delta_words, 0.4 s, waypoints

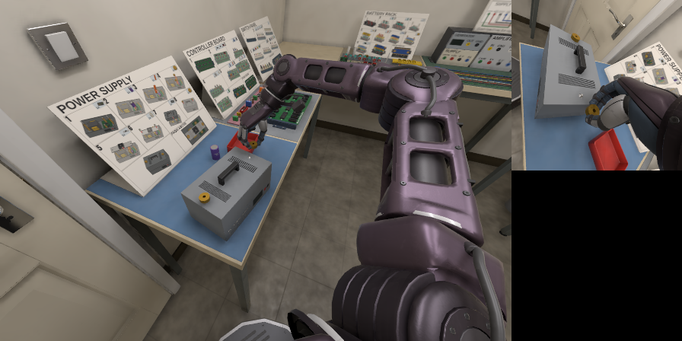R -6 347 447, 1 100 -1, -95 0 -31, 16, tips 13 26 105, 20 54 105, 5 54 105, -8 36 47, -18 35 43. Base. Head -31 46. Camera 483, 0 72 70, 100 0 0

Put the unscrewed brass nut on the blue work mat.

R right 20 down 39 away 55 tipaway 1 cw 40 close 15t501518493i499493498m500491497r500500500l500500500 B500500500
